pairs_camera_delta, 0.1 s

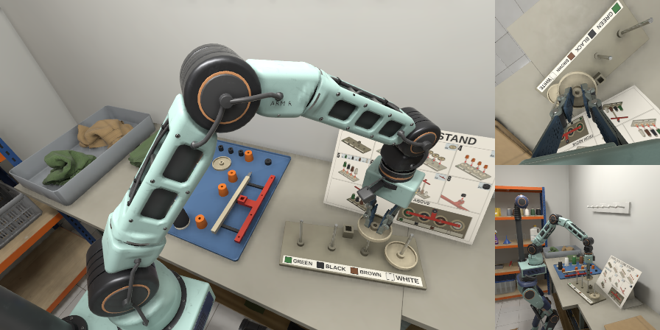R 319 143 663, 11 72 69, -72 -41 55, 19. Base. Camera 757, -11 -72 -68

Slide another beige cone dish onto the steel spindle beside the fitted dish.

position x=+1 y=+1 z=+3 grip=-19 | base forward=+0 left=+0 turn_left=+0.0
